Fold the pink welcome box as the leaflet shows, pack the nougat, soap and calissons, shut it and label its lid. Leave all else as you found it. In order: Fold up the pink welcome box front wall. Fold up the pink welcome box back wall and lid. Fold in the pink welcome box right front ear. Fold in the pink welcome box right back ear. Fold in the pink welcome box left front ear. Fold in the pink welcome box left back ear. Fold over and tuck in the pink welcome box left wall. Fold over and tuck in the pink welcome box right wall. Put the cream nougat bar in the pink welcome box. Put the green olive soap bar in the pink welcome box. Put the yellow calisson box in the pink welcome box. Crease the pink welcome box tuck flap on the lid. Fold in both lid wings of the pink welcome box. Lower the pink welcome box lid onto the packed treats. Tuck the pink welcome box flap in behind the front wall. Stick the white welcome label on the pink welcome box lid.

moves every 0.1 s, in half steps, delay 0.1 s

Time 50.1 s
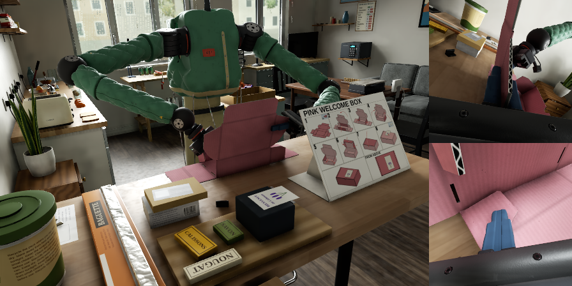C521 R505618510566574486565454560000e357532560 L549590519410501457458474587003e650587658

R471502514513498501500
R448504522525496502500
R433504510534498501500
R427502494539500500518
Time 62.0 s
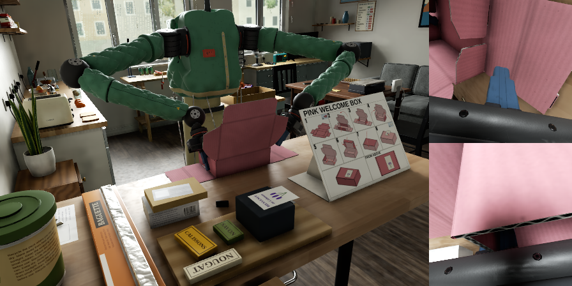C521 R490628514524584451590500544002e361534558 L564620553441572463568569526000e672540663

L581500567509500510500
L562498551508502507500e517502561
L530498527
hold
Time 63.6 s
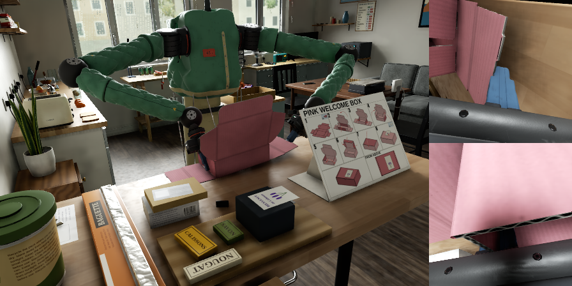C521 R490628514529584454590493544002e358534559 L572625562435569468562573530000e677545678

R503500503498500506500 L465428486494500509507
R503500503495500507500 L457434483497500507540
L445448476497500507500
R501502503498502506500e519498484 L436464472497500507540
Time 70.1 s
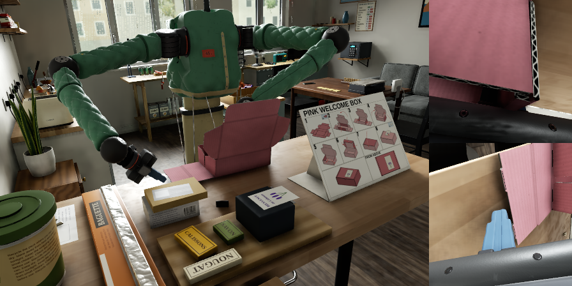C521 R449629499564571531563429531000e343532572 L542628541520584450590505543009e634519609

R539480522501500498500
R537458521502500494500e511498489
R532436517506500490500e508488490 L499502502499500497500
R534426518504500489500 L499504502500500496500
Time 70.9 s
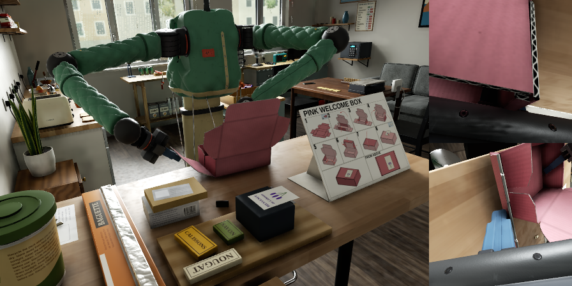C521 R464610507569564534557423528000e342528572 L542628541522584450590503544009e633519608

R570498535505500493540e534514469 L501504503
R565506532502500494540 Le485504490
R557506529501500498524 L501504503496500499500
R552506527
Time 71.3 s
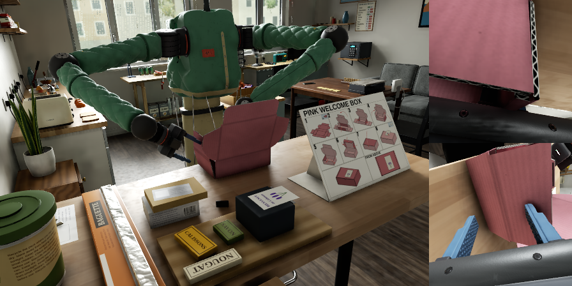C521 R479609514572560535554420526079e346529568 L542628541523584451590501544009e632518607

R550506526497500503500
R542510524491500518500
R537516521482498534482
R524524514472500549500e554448451
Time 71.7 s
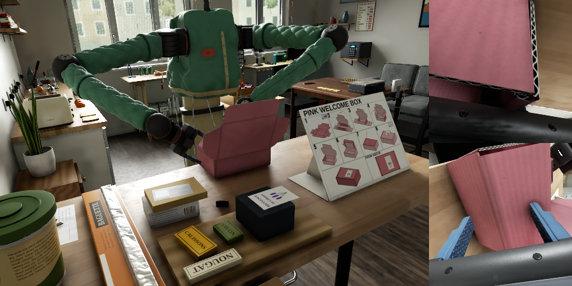C521 R489611519569565534558424528083e351529564 L542628541523584451590501544009e632517607

R512530507463502559473
R503528497456504551500
R505526493450506538493e554456462
R502526490446508526500e547468469
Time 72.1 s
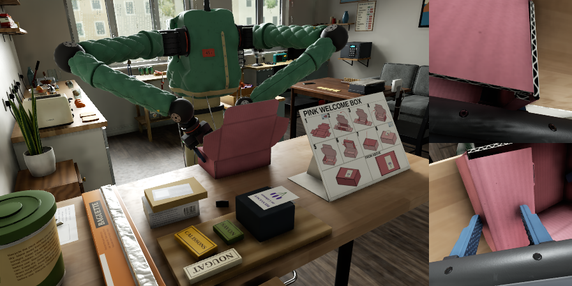C521 R492617520540591512581459542056e361517556 L543628541524584452590500544009e631517606

R503524486448508516500
R503522486451508510496
R500518483451508504500
R495514481455508499487
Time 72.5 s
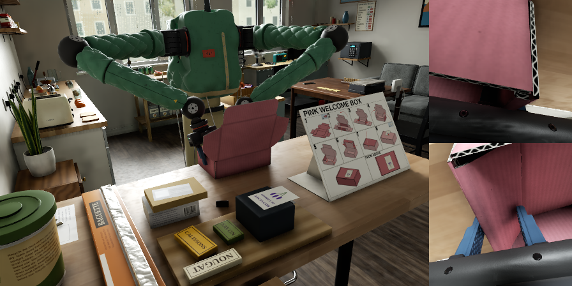C521 R493622517526593474587489547046e367514552 L542628541523585452590500544009e631517606

R490510483466508499500e505532498
R490504487477504497477
R493500491486502498500
R495502496494502500490
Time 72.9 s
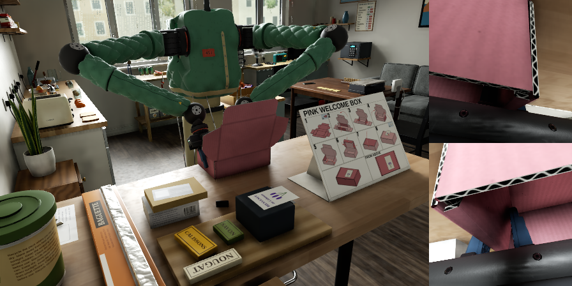C521 R491624513526582450589499545024e366520553 L542628541523585452590500544009e631517606

R500504500497500503492
hold
hold
hold
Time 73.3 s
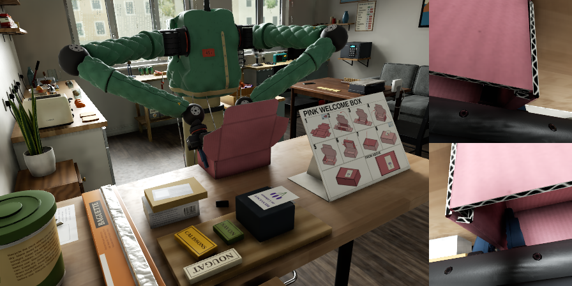C521 R490624512526581447590500544011e365521553 L542628541524585453590500544009e631517606

hold
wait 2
R503508503
R501516503
R499526502
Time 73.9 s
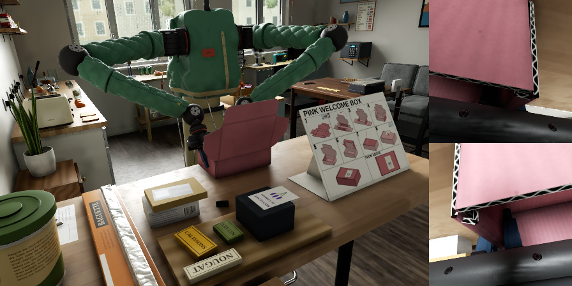C521 R490624512526580447590500545010e365521553 L543628541524585453590500544009e631517606

R499534502
R497536501
R497538501e517516490
R498538499e516522491
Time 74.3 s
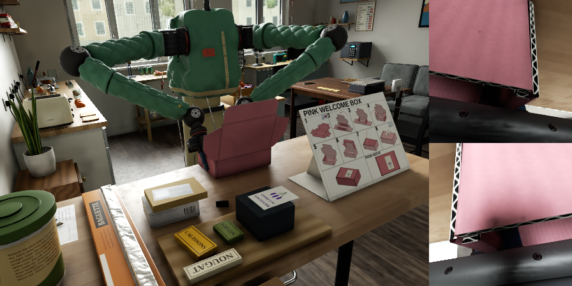C521 R490627512525582448590501545010e366522553 L543628541523585453590500544009e631517606

Re513528494
R499534497
hold
hold
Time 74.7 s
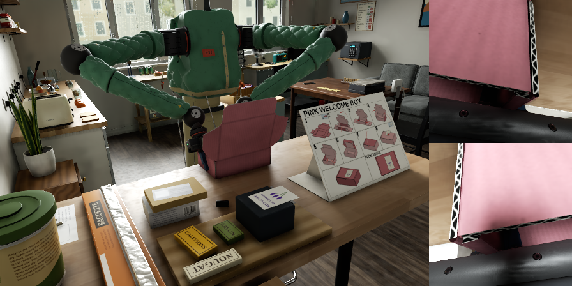C521 R490627512524583450590501545010e367521552 L543628541523585453590500544009e631517606

R499526497493502495500 L498502499
R501518496495500496500 L498500499496502500500
R502508494496500499500 L496498499496500499500
R507498488496498499500 L494496498498498499500
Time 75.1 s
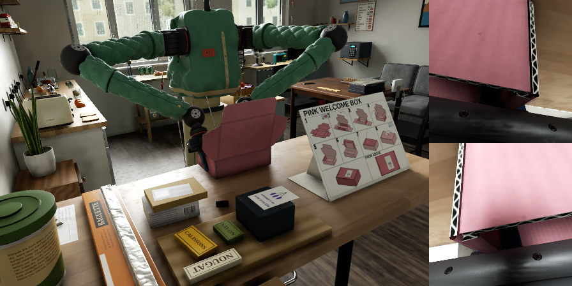C521 R490628513524584451590500545009e367521552 L542628541524585453590500544009e631517606

R510496474494492498500 L494496493497492501500
R515494467494490498500e518492488 L495496491497490501500
R515496467496490499500 L496496490499490502500
R516496466496488499500 L496496490499490502500
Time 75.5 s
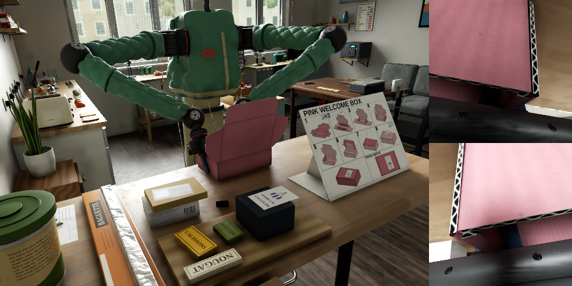C521 R491627507527584453586500550009e368519552 L542628539527585455586500551009e630518605

R516496466496488499500 L494496489499490502500
R515496469496490499500 L493496491499490502500
R512496477496494499500 L494496493499494502500
R509496484496496499516 L496496494501496503516
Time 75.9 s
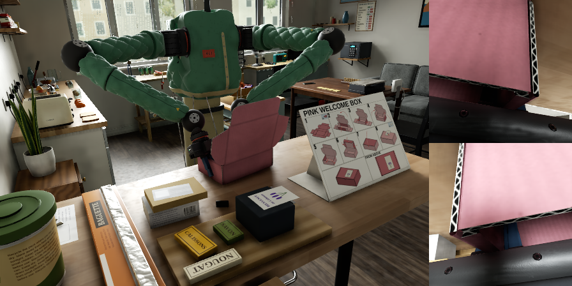C521 R494627499532584455581500558009e370517550 L542627536531584456581500558009e627520603

R505494493498498499500 L496492499
R504482501500500500519 L494482504503502503519
R500454506507502505500 L496456511507500505500
R491422511513502510500e499466502 L497424514511498511500
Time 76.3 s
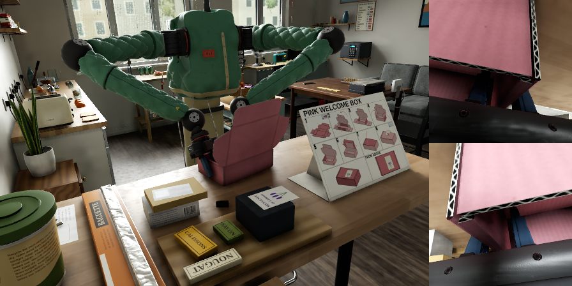C521 R495625498532584457580500560028e371516550 L541625535531585458581500559028e626519603

R480404511518502514500e491456507 L502406516513496520500
R467410508523506513512e493452508 L511408520516492530511e554462541
R446430495525512512500e487462510 L538430518514486545500e573448564
R426454485525518512500e484476513 L559452515511478558500e584438581
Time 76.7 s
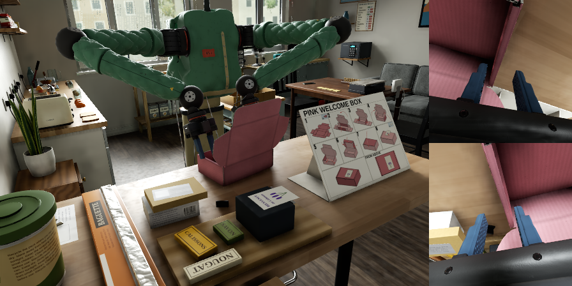C521 R489606499522592468583499556040e367505552 L542606539516593468577508563039e635509609

R417466482525520512510e482486512 L569462515510474567510e595462601
R414470478525522512500e485490511 L569466515511474569500e601516612
R412470477524522514510e488492508 L574468515510472571510e604560626
R409472479524522514500e493494506 L577468518511470574500
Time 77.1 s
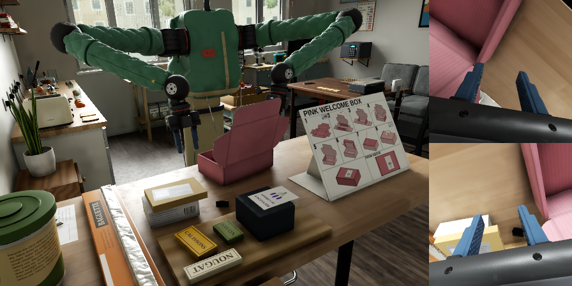C521 R471599494510598484590498543060e360500557 L556598542475593474552536577058e656500632

R409470479525522512500e493492506 L581466520512468578500
R431476485520518510500 L568472514509474564500
R460486492510510506500 L546482510503484540500
R484496498503504503500 L519492506501494520500
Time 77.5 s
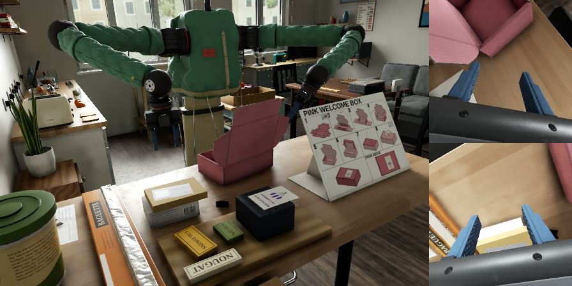C521 R454594490501600499596500529060e355499561 L571591545439573471515547587059e674518661

L506498502501498507500
hold
hold
hold
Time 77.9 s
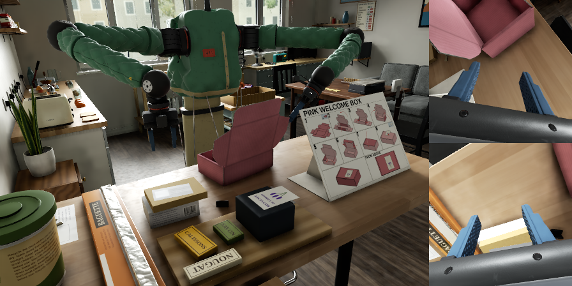C521 R453594489500600500596500529060e355499561 L573591545435570470510547588059e676522665

R502494505
hold
R500494504 L501498507
R500494504 L502498505
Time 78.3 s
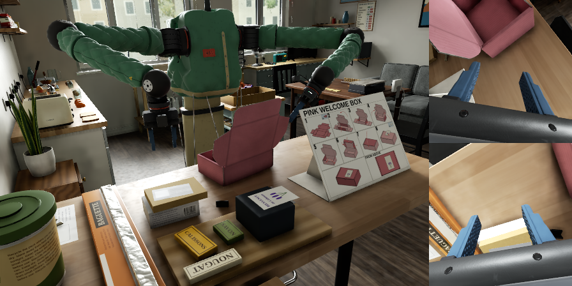C521 R453594489500600499596500529060e355499561 L573591545435570470510547588059e676522666

hold
R500496504
L500498504
hold
B500497502
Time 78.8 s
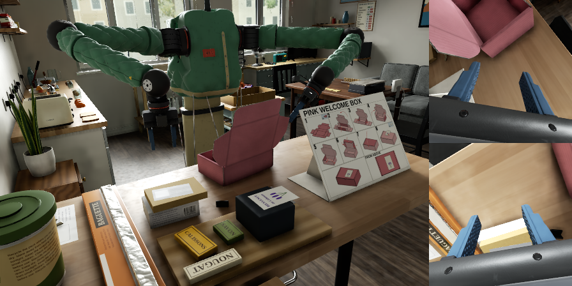C521 R453593490500600500596500529060e355499562 L573591545435570470510547588059e676522666

B500490507
B501482513
B502474519
B502466523
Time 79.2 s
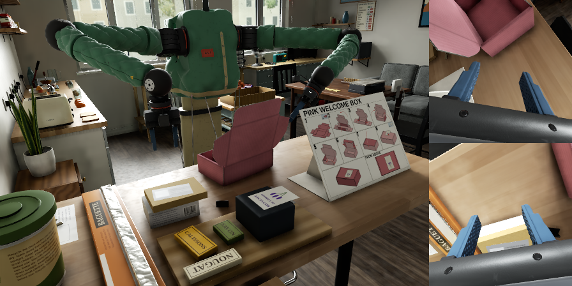C521 R455593487500600499595501531060e354499557 L573591546436570468508547588059e673522668

B502460527
B503455531
B504451535
B504449536
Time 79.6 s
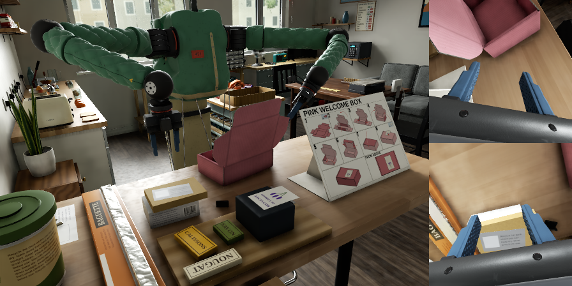C521 R458593476500600499592500540060e352499539 L570591545439570463500547588059e660522676

B504446538
L501498503 B504447537
B503450535
B503451534
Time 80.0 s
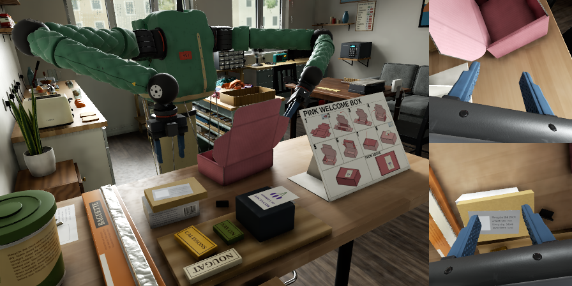C521 R463594463500600500587500550060e352499514 L568591545444570456490547588059e643522684

B503456531
B503460528
B502467523
B501475518
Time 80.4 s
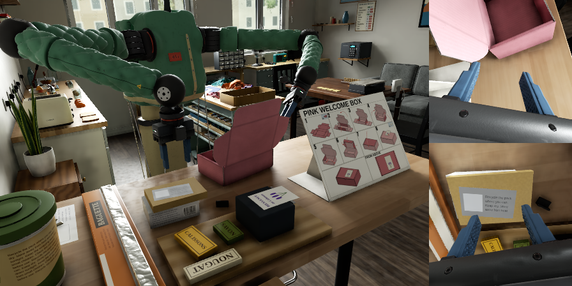C521 R469593453500600500582500557060e353499492 L566591544448570451482547586059e627522691

B501483512
B501491506
hold
hold
